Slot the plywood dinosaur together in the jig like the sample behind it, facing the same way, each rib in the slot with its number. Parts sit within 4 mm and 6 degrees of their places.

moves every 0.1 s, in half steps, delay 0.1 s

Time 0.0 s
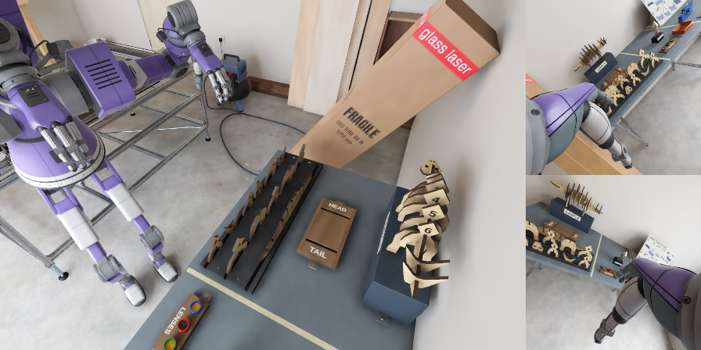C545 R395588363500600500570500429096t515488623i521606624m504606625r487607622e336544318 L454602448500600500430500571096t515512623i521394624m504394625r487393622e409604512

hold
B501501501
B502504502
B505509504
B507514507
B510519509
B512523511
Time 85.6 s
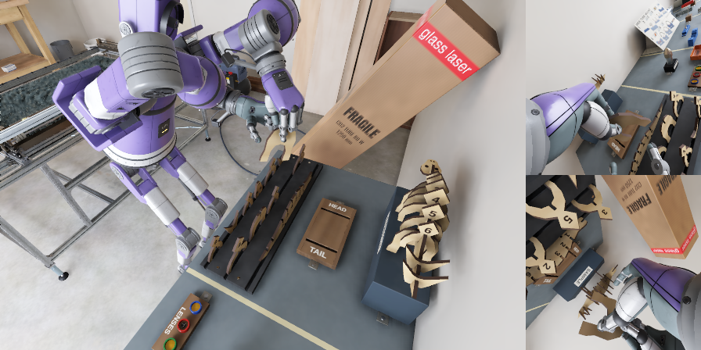C545 R500604388533516407592516536046t515504624i515587625m506543574r490541566e444549363 L506593377506600494452508587000t516464625i516448626m506455565r490458558e509555475

R473502458535516496500t500513500i500488500
R473502458537516497500t500511500i500488500
R473504458538514496500t500509500i500495500
R472504455538514496500t500509500i500495500
R474502457535514496500t500499500
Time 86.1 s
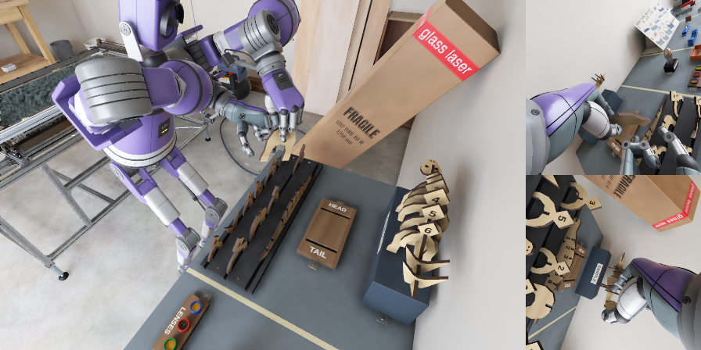C545 R492606378523545414596501527022t515520625i515572625m506543574r490541566e431553347 L506593377506600494452508587000t516464625i516448626m506455565r490458558e509555475

R472504455536516494500t501504499i501491499m500500499r500500499
R473504458536516494500t500503500i500497500m499500500r500499500
R471504457538514496500t500505499i500497499
R471504454538514496500t500510498i500493498m500500498r500500498
R471504454537514497500t501513497i501488497m501500497r500500497
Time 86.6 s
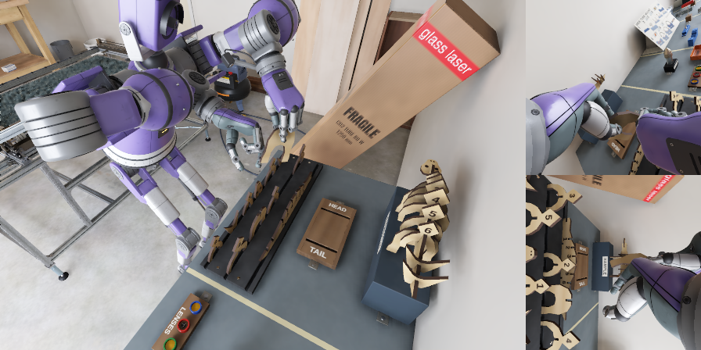C545 R485608367515570430599491513014t515526624i516566625m506543574r490540566e412560334 L506593377506600494452508587000t516464625i516448626m506455565r490458558e509555475

R471504454537516497500t501510498i501491498r500500497
R472504455536516494500t499494502i499507502m500500502r500500502
R471506454538516496500
R471506454538514496500
R472506453536514494500
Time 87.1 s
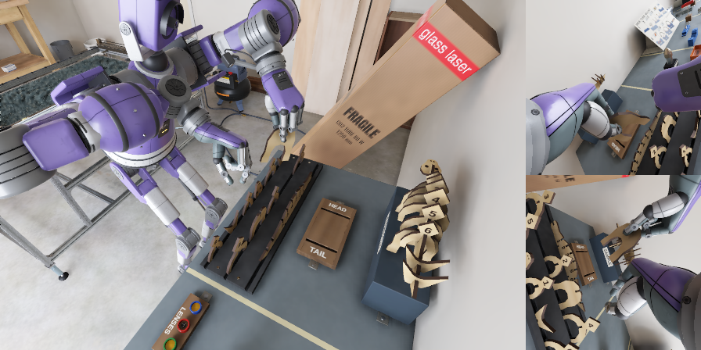C545 R476610355510590458599486494012t515527624i515566625m506543574r490540566e391570327 L506593377506600494452508587000t516464625i516448626m506455565r490458558e509555475

R472506453536514494500
R471506454537514497500i500501500
R469506453538514496500
R469508453538516496500
R471508454535516496500
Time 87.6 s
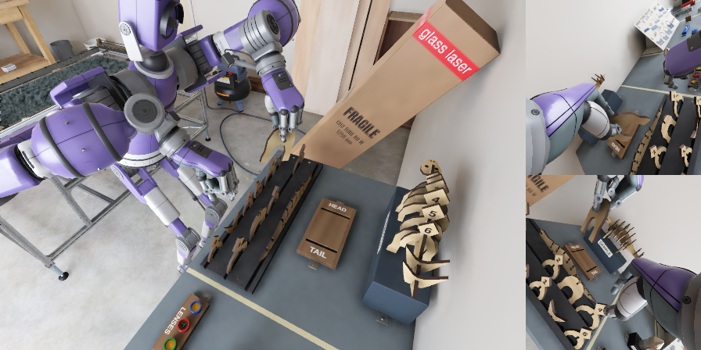C545 R470612346511598485597486478014t514526625i515567625m506543574r490540566e371579327 L506593377506600494452508587000t516464625i516448626m506455565r490458558e510555474

R471508454535514496500
R469508453538514496500
R469510453538514496500
R469510453538516496500
R471510454535514496500
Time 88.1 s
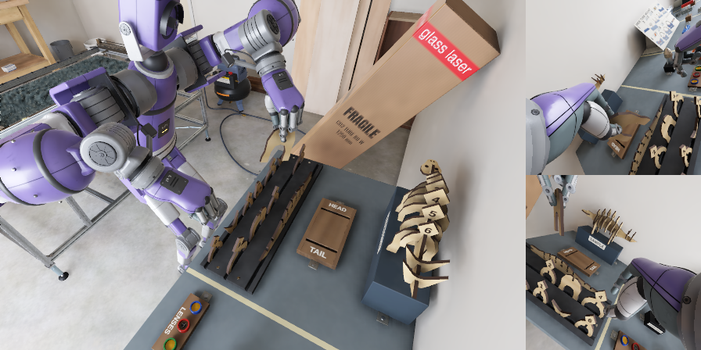C545 R462614334515597519592493461014t514526625i515567625m506543574r490540566e358586331 L506593377506600494452508587000t516464625i516448626m506455565r490458558e509555475

R471510457535514496500 Lt499492497i501506498
R479506469527510496500
R486504480517508499500
R495502490508504499500
hold
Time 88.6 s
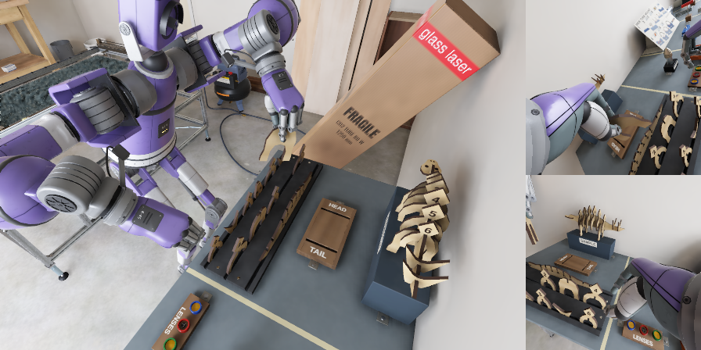C545 R457615328520591537588500453014t514526625i515567625m506543574r490540566e353588333 L506593377506600494452508587000t515465624i517449625m506455565r490458558e509555474

hold
hold
L507508498500506497500
L515518497500512494500
L534538494501524493500t502491497
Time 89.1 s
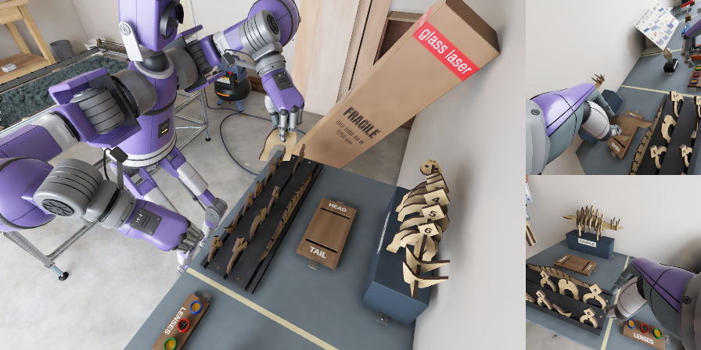C545 R457615327520591537588500452014t514526625i515567625m506543574r490540566e353588333 L507594377507600494455509589000t515465624i517449625m506455565r490458558e510556475

L548556493501534490500
L556568493500538487500
L559570492500540487500e519554511
L557568491500540487500e516554506
L560568491500540487500e514556502
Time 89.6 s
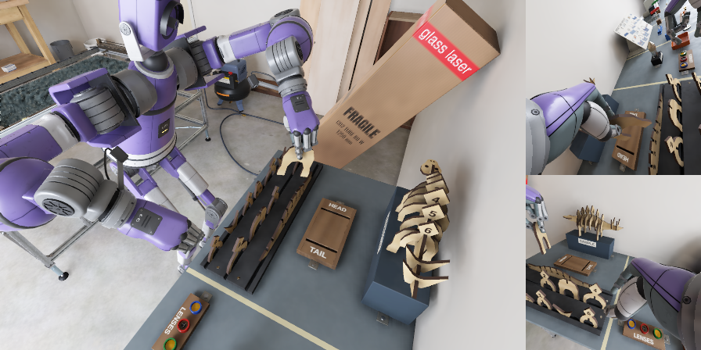C545 R457615327520591537588500452014t514526625i515567625m506543574r490540566e353588333 L521610374515599491488511599000t515465624i517449625m506455565r490458558e515570477

L557568491500538487500e511556496
L557566491499538486500e509558489
L557570491500540487500e506560484
L560568491500542487500
L559568492500540487500
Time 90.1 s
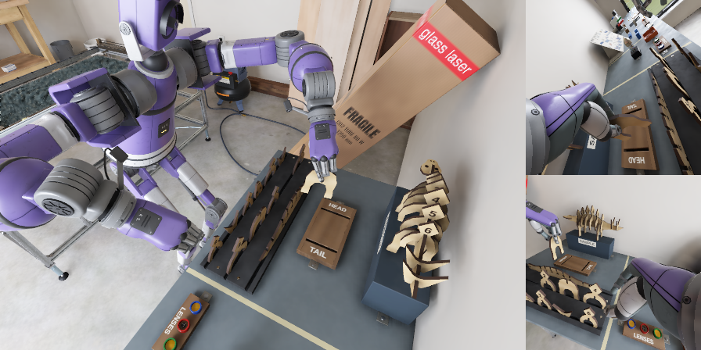C545 R457615327520591537588500452014t514526625i515567625m506543574r490540566e353588333 L535626372520597486519510598000t515465624i517449625m506455565r490458558e517585474

L553562493500538487500
L542548494499530489500
L525530495499520492500
L511512499500510494500
hold
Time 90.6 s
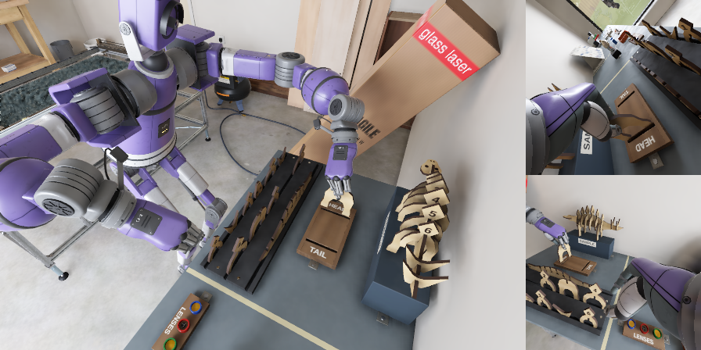C545 R457615327520591537588500452014t514526625i515567625m506543574r490540566e353588333 L545638371523595480544508589000t515465624i517449625m506455565r490458558e516594467

hold
hold
L501500498
hold
L500500500
hold
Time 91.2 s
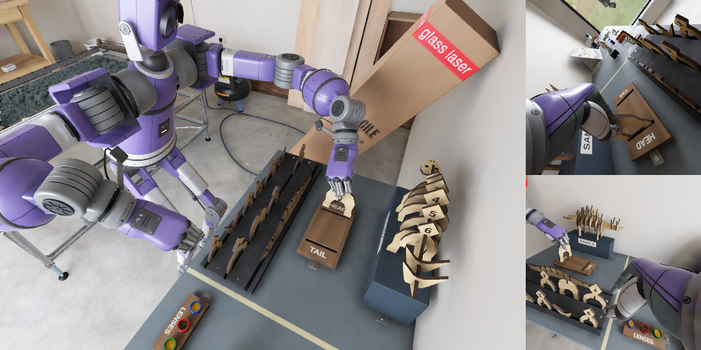C545 R457615327520591537588500452014t514526625i515567625m506543574r490540566e353588333 L546638371524595480545508589000t515465624i517449625m506455565r490458558e516594467

hold
L498500499502494501500
L497504495503490503500
L497508495
L498512499502496501500
L502512501
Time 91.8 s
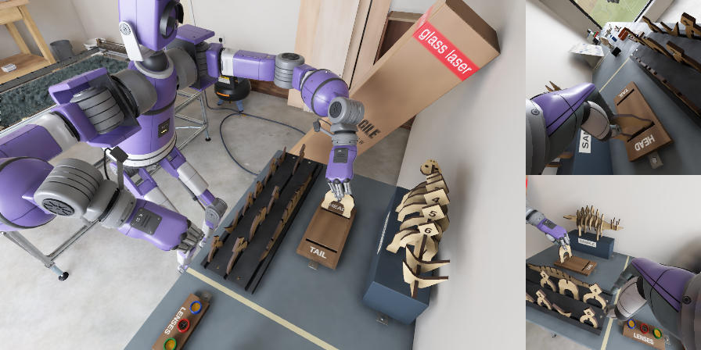C545 R457615327520591537588500452014t514526625i515567625m506543574r490540566e353588333 L545639370524595482541507591000t515465624i517449625m506455565r490458558e516594466

L502508501
L503504497
L503502497
L501502498498500496500
L497504503495500490500
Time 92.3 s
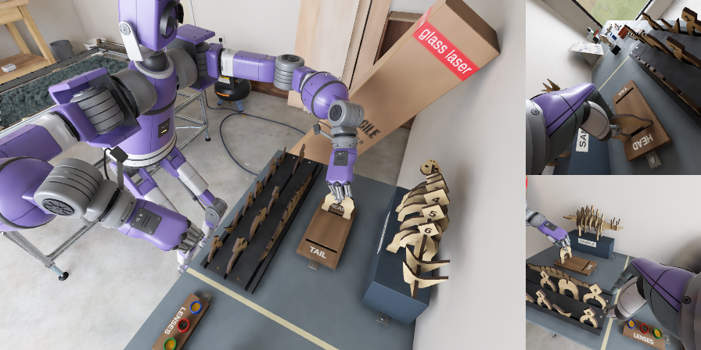C545 R457615327520591537588500452014t514526625i515567625m506543574r490540566e353588333 L546641370524595482540507591000t515465624i517449625m506455565r490458558e516595466

L493508505493500486500
L490508505495500488500e505496528
L492508503495500493500e504496517
R500500500 L496508502
L499510502
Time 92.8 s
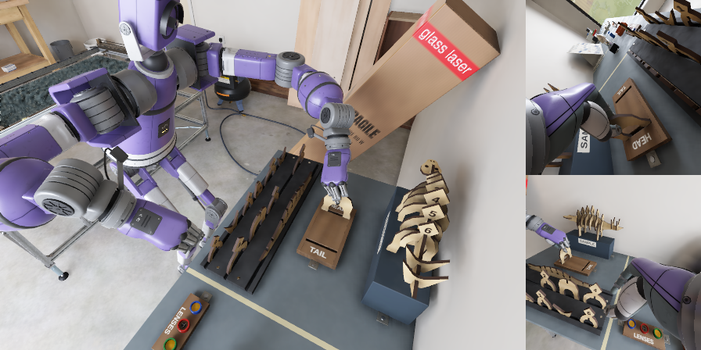C545 R457615327520591537588500452014t514526625i515567625m506543574r490540566e353588333 L544643371532592478541507591000t515465624i517449625m506455565r490458558e517595471

L500508500503500503500
hold
hold
hold
hold
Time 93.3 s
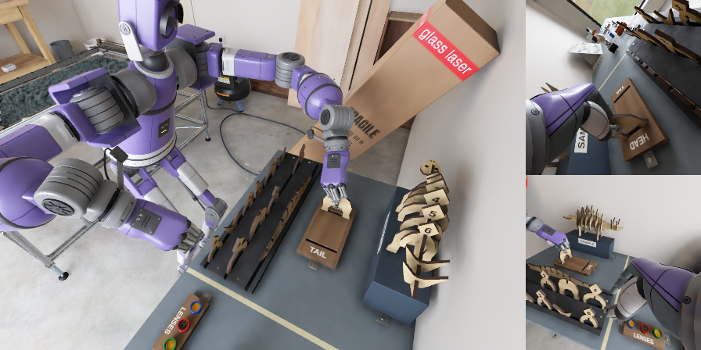C545 R457615328520591537588500452014t514526625i515567625m506543574r490540566e353588333 L544644371531593479541507591000t515465624i517449626m506455565r490458558e517595470

hold
R509504508499500502500 L500502500500500503500t501496499i500502499
R520512517500502503500 L501502498500500506500t500501500i500499500
R544524535499504504500
R562534550499504507500 L500502500t500501500i499497501
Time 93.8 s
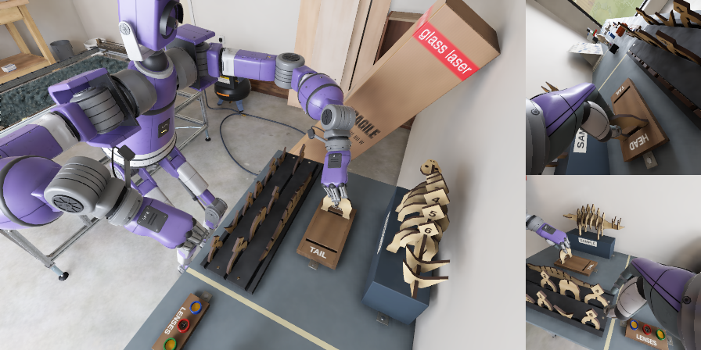C545 R463619332519591536587502451014t514526625i515567625m506543574r490540566e357587331 L544644370529594479540508591000t515468624i517450625m506455565r490458558e517596470

R576540562498506509500e576476473 L502500501502500501500t500501500i499496501e499500502
R577540563498506509500e586472473 L502496501t500502500i499495501e500496500
R577540563498506509500 L500482500t500508499i498486500m500501504r500501503
R576542565498506509500 L499466502t500509500i498485500m500500506r500501505
R576542565498508509500 L496446505499492504500t500506500i499487499m500501507r500501506
